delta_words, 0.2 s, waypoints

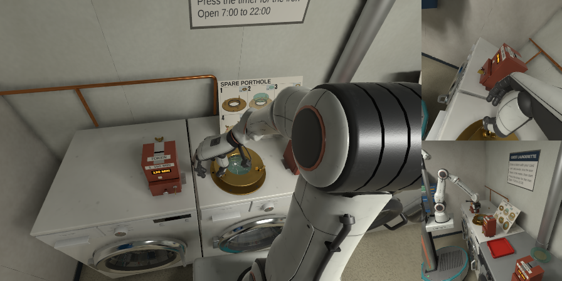R 2 656 456, 1 100 0, -99 1 16, 39, tips 19 37 176, 34 97 178, 9 98 178, -14 57 94, -30 55 84. Base. Head -6 46. Camera 1587, 0 72 70, 100 0 0

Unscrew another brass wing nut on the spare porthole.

R right 32 near 1 tipaway 0 open 1t502499500i500501500m500500500r500500499l501500500 B500500500
